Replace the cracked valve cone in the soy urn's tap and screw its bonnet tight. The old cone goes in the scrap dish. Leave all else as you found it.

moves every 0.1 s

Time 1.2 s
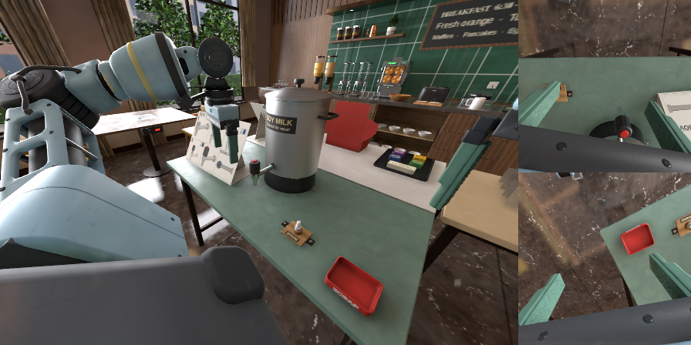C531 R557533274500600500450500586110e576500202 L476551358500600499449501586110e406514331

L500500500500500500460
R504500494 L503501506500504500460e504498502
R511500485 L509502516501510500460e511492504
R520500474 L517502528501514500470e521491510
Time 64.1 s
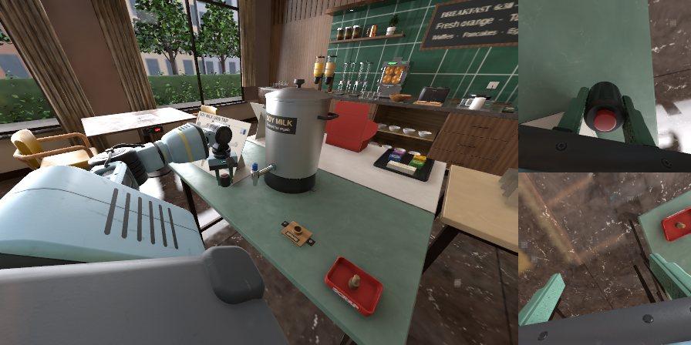C531 R581533242500600500450500586110e591506170 L463602400500600500406500466040e411555344

L503447499500481500500
L508448498500481500500
L515449496500481500500
L525456493500481500500
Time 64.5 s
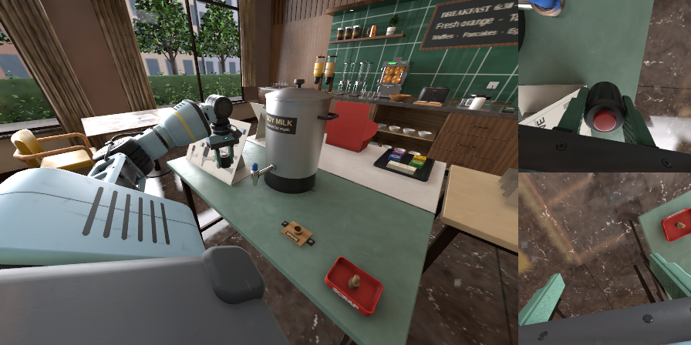C531 R581533242500600500450500586110e591506170 L467579400500600501420500440040e416549347

L535465491499481500500
L542478490500481500500
L546489488500481500500
L542498489500481499500e522486506
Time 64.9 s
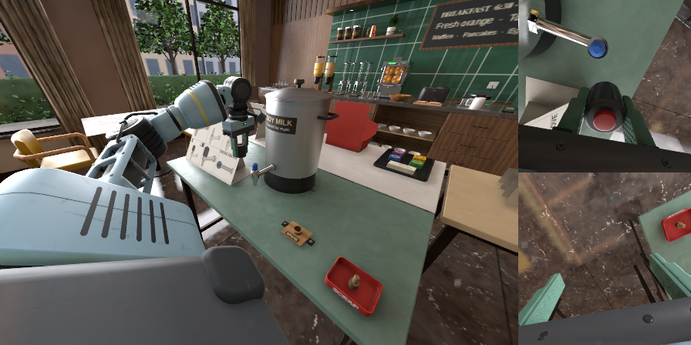C531 R581533242500600500450500586110e591506170 L481569396499600500438500422040e426537351

L534503491500481499500
L521508495500481499500
L511509498500482499500
L504507499500489499500
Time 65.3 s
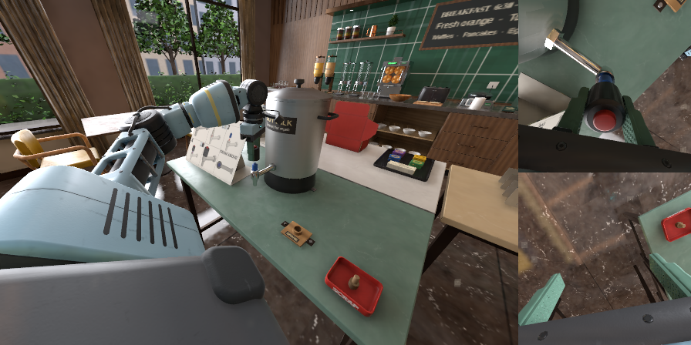C531 R581533242500600500450500586110e591506170 L494571392500600500466500406040e432534352

hold
hold
hold
L500506500
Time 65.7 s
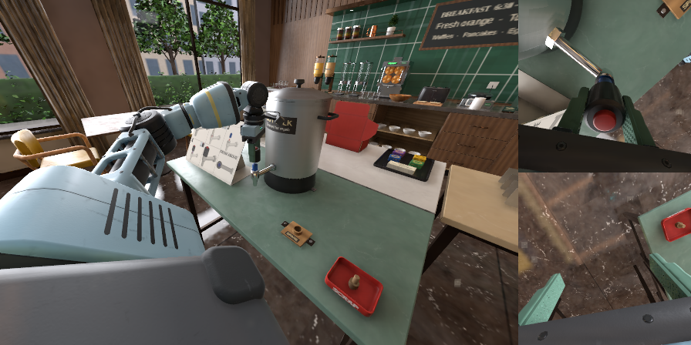C531 R581533242500600500450500586110e591506170 L495571392500600500469500405040e432535352

L500513500
L500517500
L500516500
L500514500
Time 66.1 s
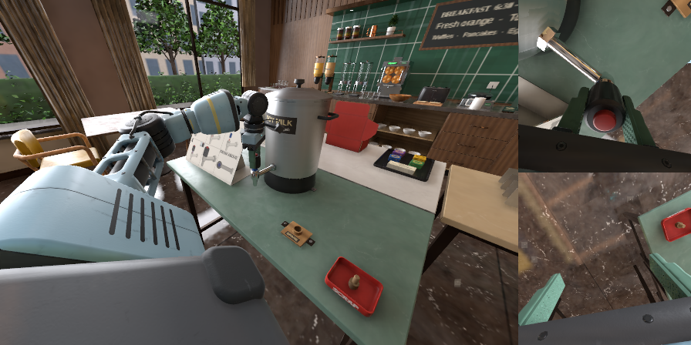C531 R581533242500600500450500586110e591506170 L495579392500600500469500405040e431537352

L500512500
L500509500
L500507500
hold
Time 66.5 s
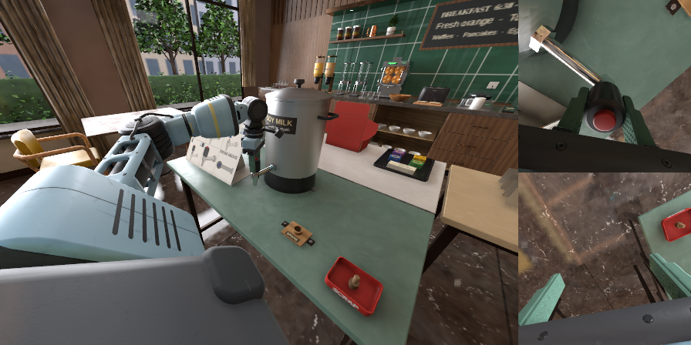C531 R581533242500600500450500586110e591506170 L495582392500600500469500405040e430538352

hold
L500500499500523500500
L500501499500546500500
L500501499500554501500
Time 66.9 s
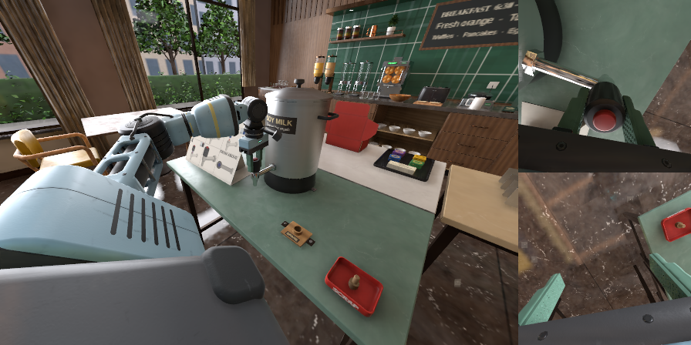C531 R581533242500600500450500586110e591506170 L495582392500600500431500427040e430538352

L500501499500554501500
L500501499500554501500
L500501499500554501500e501503501
L500501499500554501500
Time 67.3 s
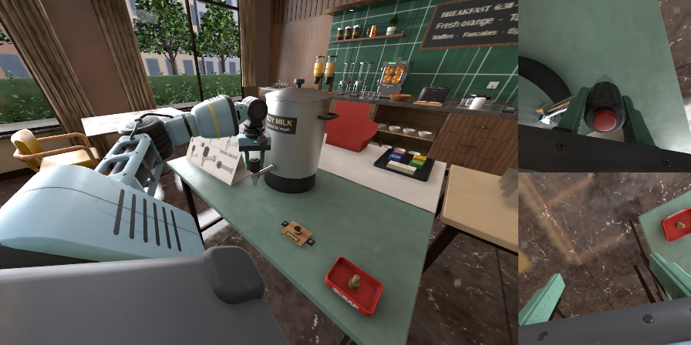C531 R581533242500600500450500586110e591506170 L495582392501600500400501500040e430538352

L500501499501554501500
L500501499501555501500
L500501499500554501500
L500501499501554501500
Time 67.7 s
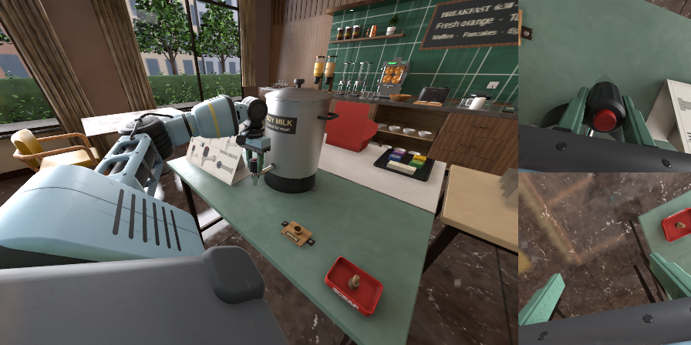C531 R581533242500600500450500586110e591506170 L495582392501600500432501573040e430538352

L500501499501555501500
L500501499501555501500
L500501499501554501500e501502501
L500501500501554501500
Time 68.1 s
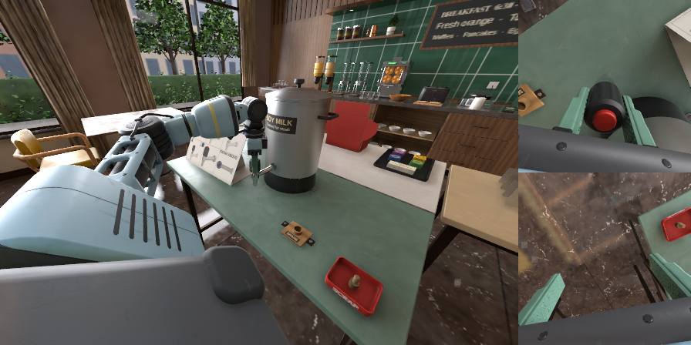C531 R581533242500600500450500586110e591506170 L495582392501600499506501600040e430538352

L500501500501555501500
L500501500501555501500
L500500500501554501500
L500500500501554501500
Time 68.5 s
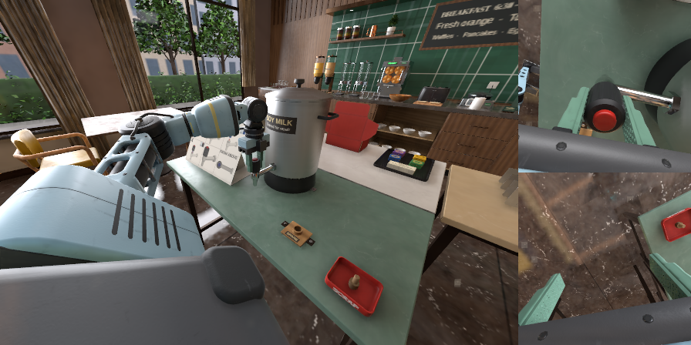C531 R581533242500600500450500586110e591506170 L495583392500600499578500563040e430538352

L500500500501554501500e500505501
L500500500501554500500
L500500500501550500500
L500500500501531500500
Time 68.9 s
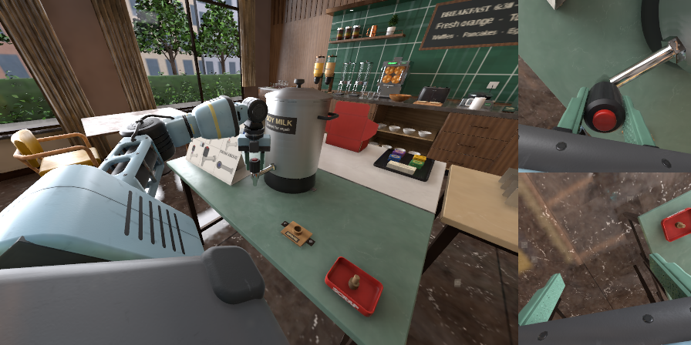C531 R581533242500600500450500586110e591506170 L495583392500600499600500498040e430539352

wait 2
L500500500501500500500
L500500500501500500513
hold
L500500500501495500500
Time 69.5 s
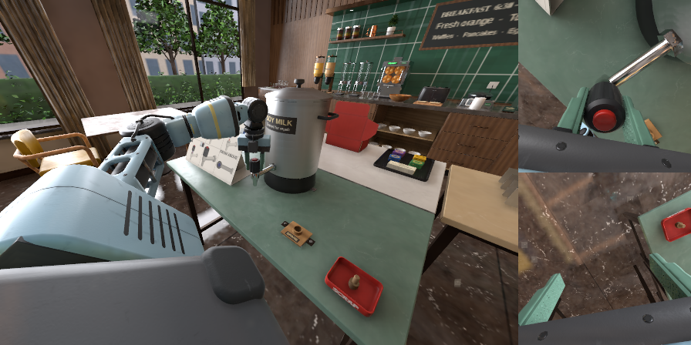C531 R581533242500600500450500586110e591506170 L495583392500600499599500490040e430539352

L500500500501477500500
L500500500501457500500
L500500500501449500500
L500501500501447500500
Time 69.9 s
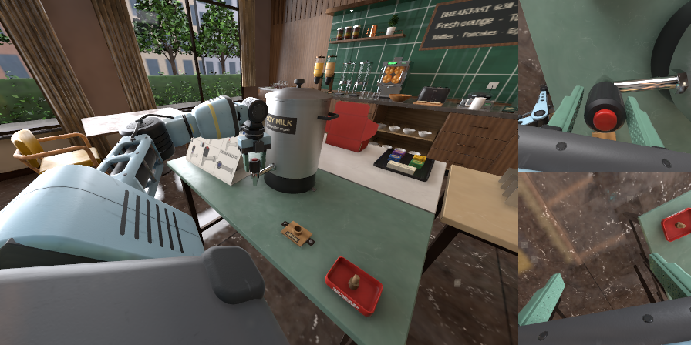C531 R581533242500600500450500586110e591506170 L495583392500600500591500542053e430538352

L501500500501447500500
L500500500500447499500
L500500500500446499500
L500500500500446500500
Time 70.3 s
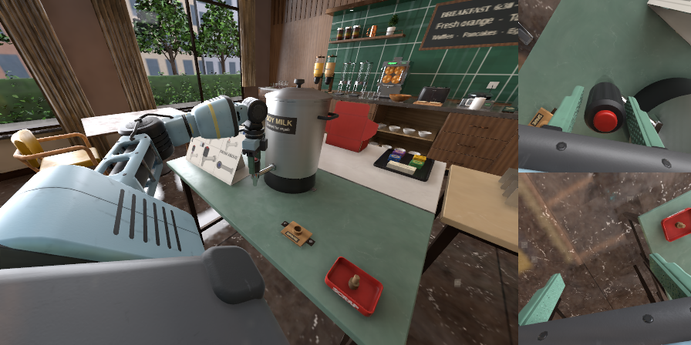C531 R581533242500600500450500586110e591506170 L495583392500600500522500598053e430538352

L500500500500447500500
L500500500500447500500e499503500
L500500500500447499500
L500500500500447500500
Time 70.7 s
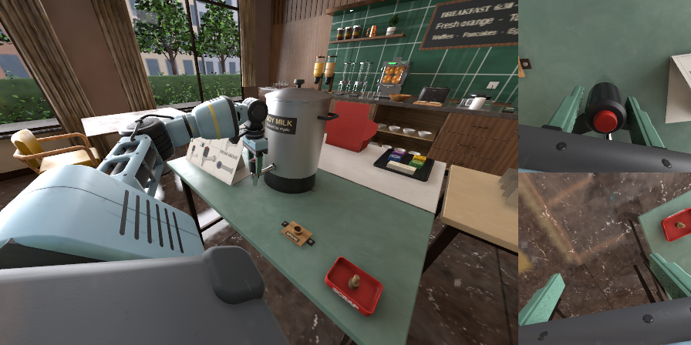C531 R581534242500600500450500586110e591506170 L495583392500600500444500583053e430539352

L500499500500447500500
L500500500500447499500
L500501500500447499500
L500500500500447500500
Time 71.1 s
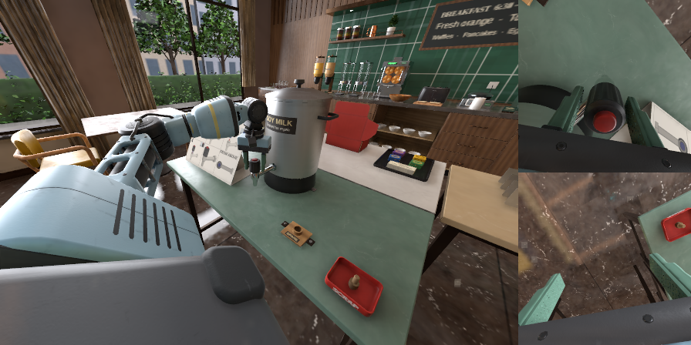C531 R581534242500600500450500586110e591506170 L495583392500600500404500527053e430538352

L500500500500446500500
L500500500500447500500
L500500500500447500500e499504500
L500499500501447499500
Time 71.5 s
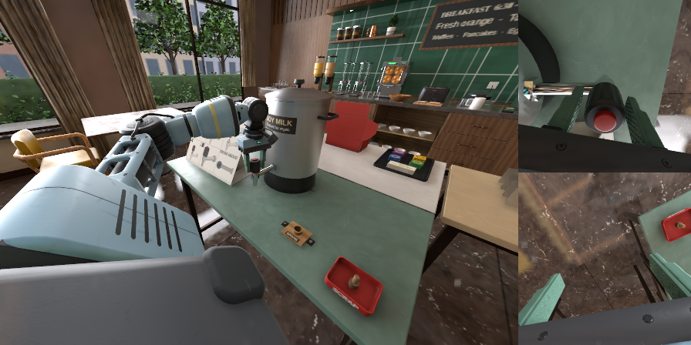C531 R581533242500600500450500586110e591506170 L495583392500600500420500440053e430538352

L500500500501446499500
L500500500500447499500
L500500500500447500500
L500500500500451500500
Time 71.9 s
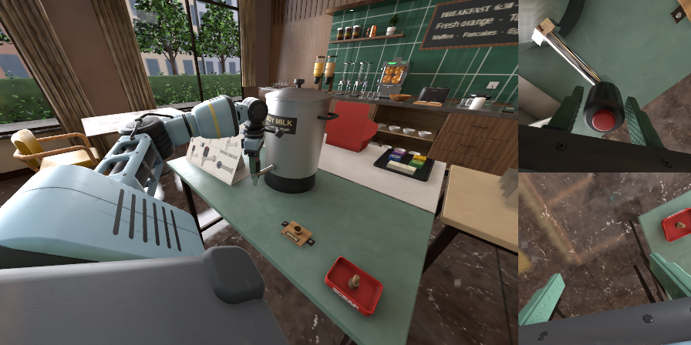C531 R581533242500600500450500586110e591506170 L495583392500600500488500401053e430538352

L500500500500469500500
L500500500500488500478
hold
L500500500500503500500
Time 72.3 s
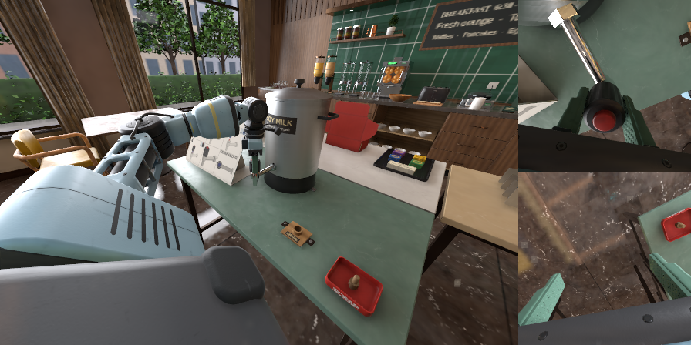C531 R581533242500600500450500586110e591506170 L495583392500600500507500400041e430538352

L500500500500522500500
L500500500500543500500
L500500500500552500500
L500500500500554500500
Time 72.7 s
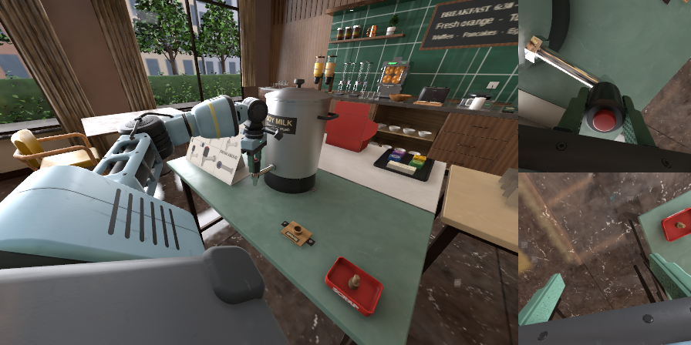C531 R581533242500600500450500586110e591506170 L495583392500600500447500415040e430537352

L500500500500554501500e501503501
L500500500500554501500
L500500500500554501500
L500500500500553501500
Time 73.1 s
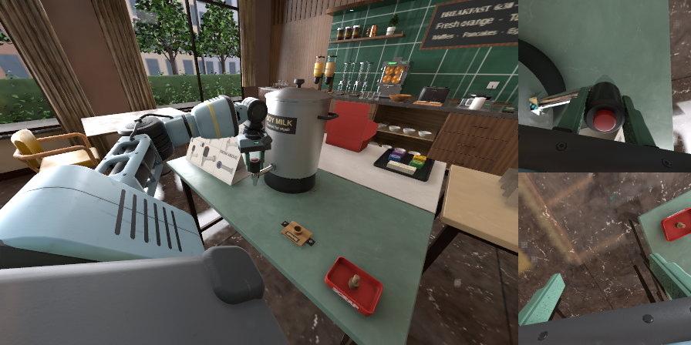C531 R581533242500600500450500586110e591506170 L495583392501600500402501481040e430538352

L500500500500554501500
L500500500500554501500
L500500500500553501500
L500500500501553501500
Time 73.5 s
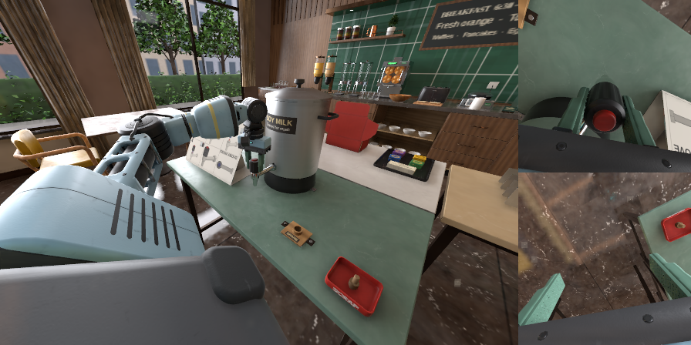C531 R581533242500600500450500586110e591506170 L495583392501600499419501558040e430538352

L500500500501554501500
L500500500501554502500e501504501
L500500500501554501500
L500500500501553501500
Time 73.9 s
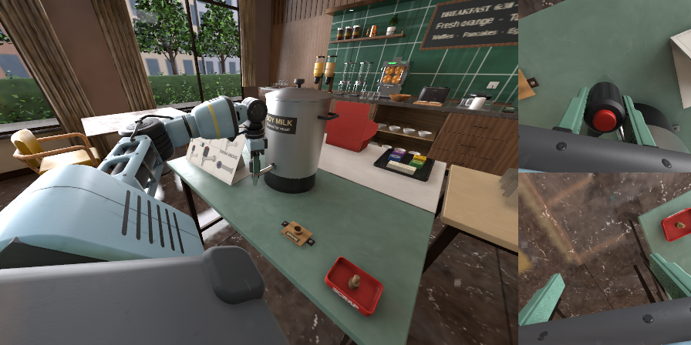C531 R581533242500600500450500586110e591506170 L495583392501600499488501599040e430539352

L500500500501553501500
L500500500501554501500
L500500500501554501500
L500500500501554501500
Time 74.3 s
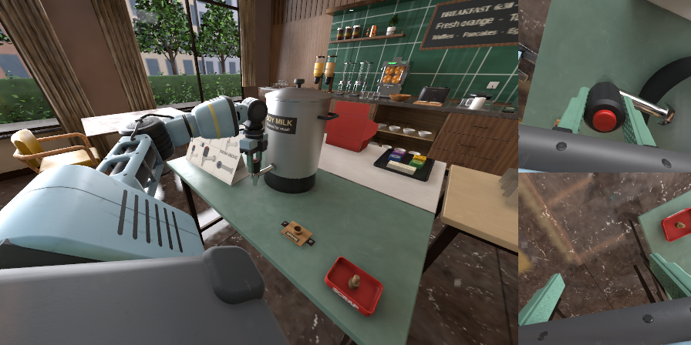C531 R581533242500600500450500586110e591506170 L495583392500600499556501583040e430538352

L500500500501553501500
L500500500501553500500
L500500500501553500500
L500500500501550500500
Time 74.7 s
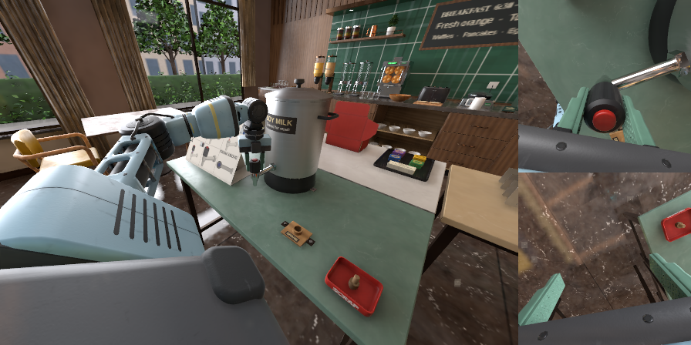C531 R581533242500600500450500586110e591506170 L495583392500600499599500517040e430538352

L500500500501531500500
L500500500501511500500
hold
hold
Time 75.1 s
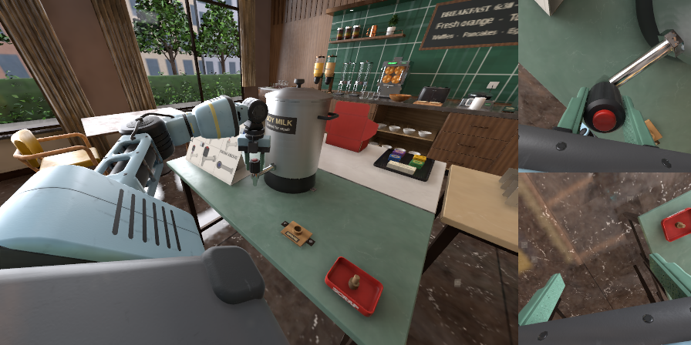C531 R581533242500600500450500586110e591506170 L495583392500600499599500489040e430538352

L500500500501499500513
L500500500501495500500
L500500500501477500500e500504501
L500500500501457499500
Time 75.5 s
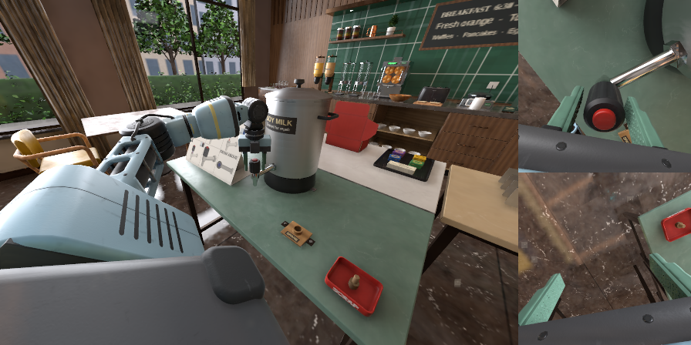C531 R581533242500600500450500586110e591506170 L495583392500600500599500514053e430538352

L500501500501448499500
L500500500500447500500
L500500500500447500500
L500500500500447500500
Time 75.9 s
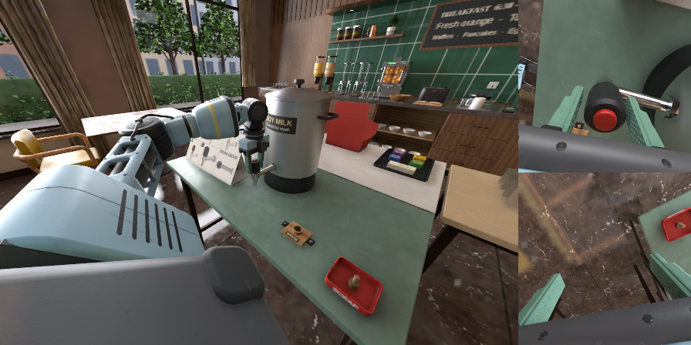C531 R581533242500600500450500586110e591506170 L495583392500600500567500574053e430538352

L500500500500446499500
L501500500500447499500
L500500500500447500500
L500500500500446500500e501502501
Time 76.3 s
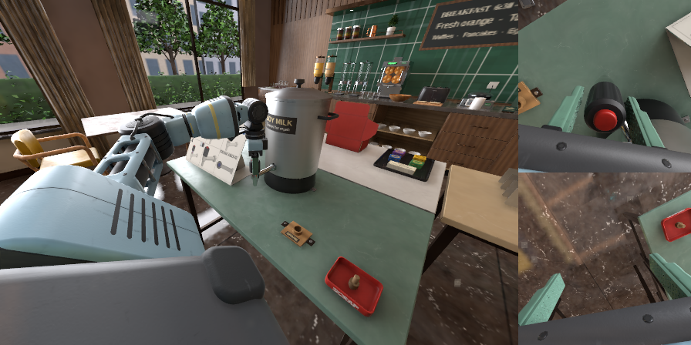C531 R581533242500600500450500586110e591506170 L495583392500600500482500598053e430538352

L500500500500447500500
L499500500500447500500
L500499500500447499500
L500500500500447499500
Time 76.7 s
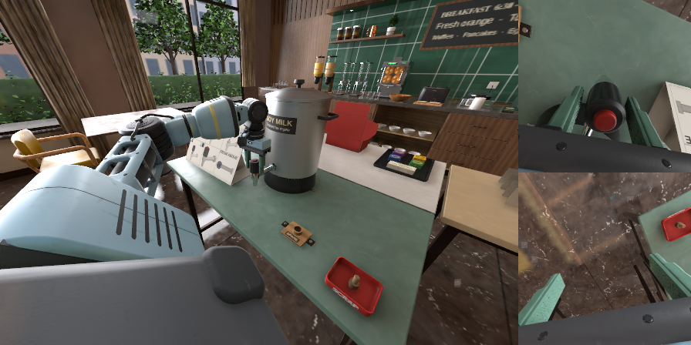C531 R581534242500600500450500586110e591506170 L495583392500600500422500563053e430538352

L500500500500447500500
L500500500500447500500
L500500500500447499500
L500500500500446499500e499502500
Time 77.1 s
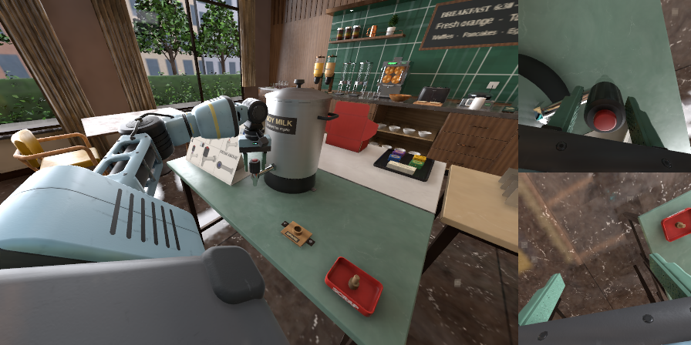C531 R581534242500600500450500586110e591506170 L495583392500600500403500476053e430538352

L500500500500446500500
L500501500500447500500
L501500500501447500500
L500500500500447500500
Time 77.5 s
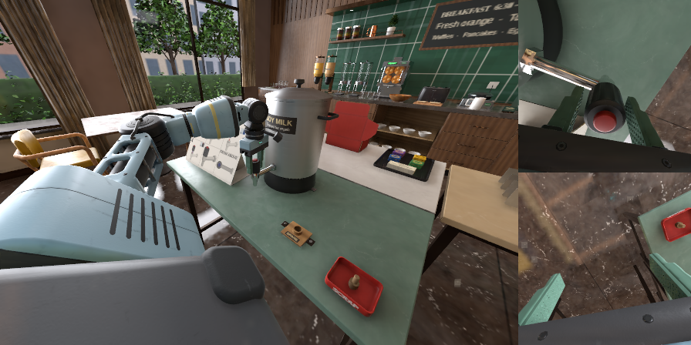C531 R581533242500600500450500586110e591506170 L495583392500600500442500418053e430537352

L500500500500447499500e499502500
L500500500501450499500
L499500500500469500500
L500499500500489500478
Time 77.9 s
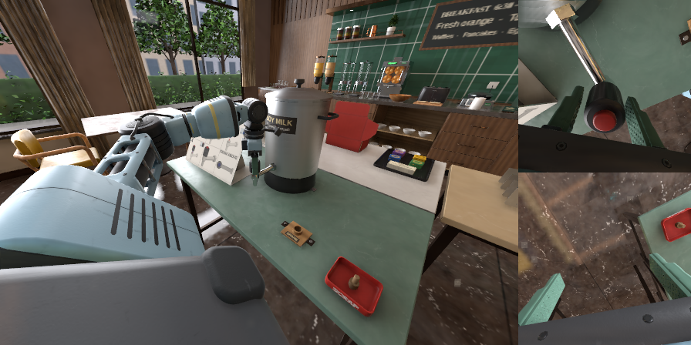C531 R581533242500600500450500586110e591506170 L495583392500600500505500400053e430538352

hold
L500500500500503500500
L500500500500522500500
L500501500500543500500
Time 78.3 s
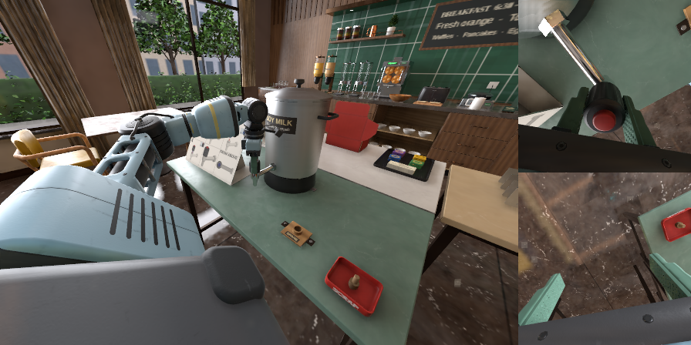C531 R581533242500600500450500586110e591506170 L495583392500600500484500401041e430538352

L500501500500552500500
L500501500500554501500
L500501500500554501500e501503501
L500501500500553501500
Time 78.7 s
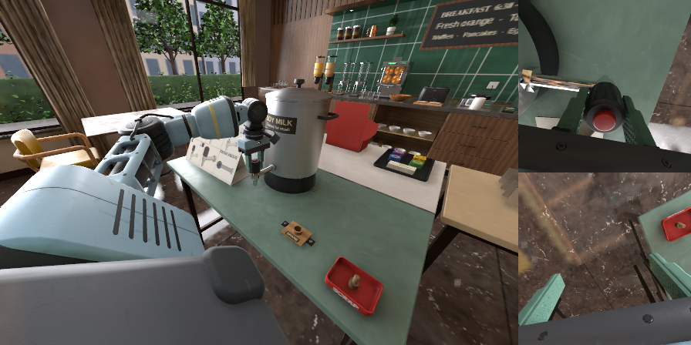C531 R581533242500600500450500586110e591506170 L495583392501600500417501444041e430538352

L500501500500553501500
L500501500500554501500
L500501500500554501500
L500501500500553501500
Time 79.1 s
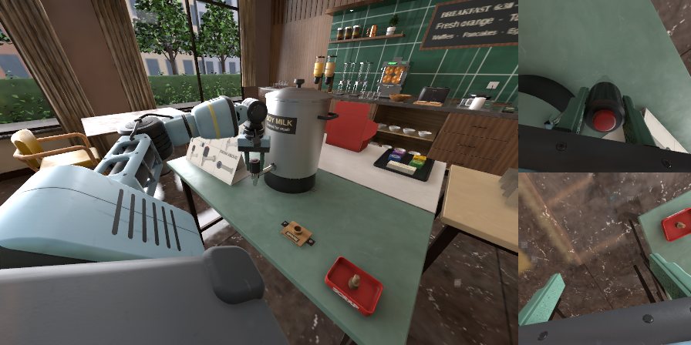C531 R581533242500600500450500586110e591506170 L495583392501600500402501522041e430538352

L500501500501553501500
L500501500501554501500
L500501500501554501500e501502501
L500501500501553501500
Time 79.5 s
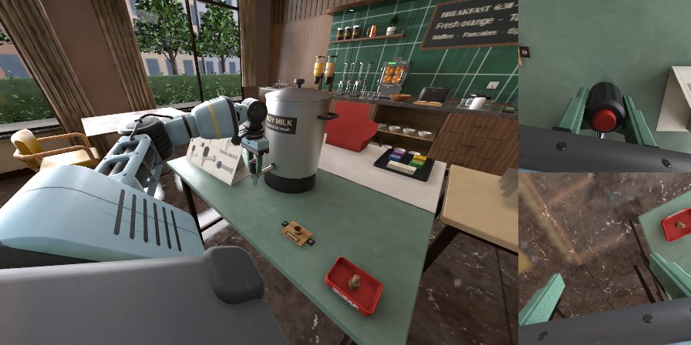C531 R581533242500600500450500586110e591506170 L495583392501600499440501580041e430538352

L500501500501554501500
L500501500501554501500
L500501500501554501500
L501501500501554501500
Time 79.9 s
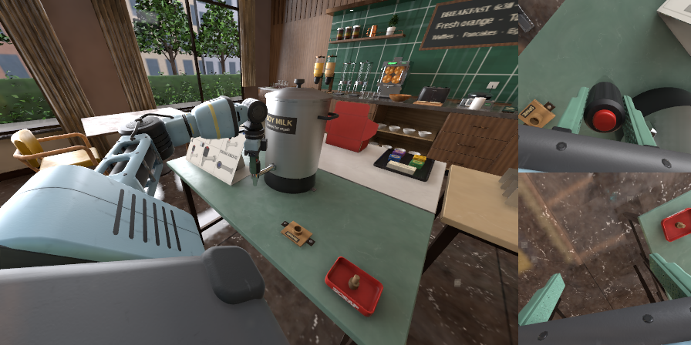C531 R581533242500600500450500586110e591506170 L495584392500600499528501596041e430538352

L501501500501553501500
L500501500501554501500e500505501
L500501500501554500500
L500501500501554500500
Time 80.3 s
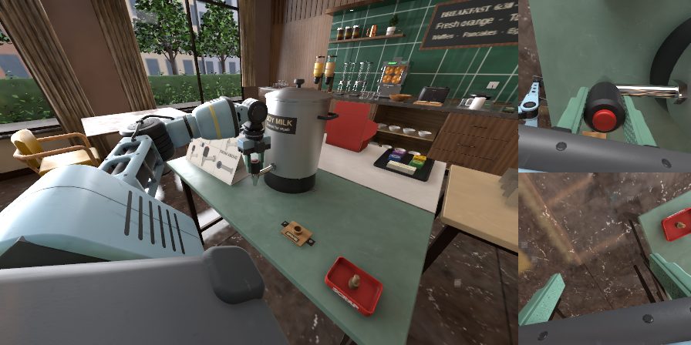C531 R581533242500600500450500586110e591506170 L495584392500600499589501546041e430539352

L501501500501553500500
L501501500501550500500
L501500500501531500500
L500500500501511500500
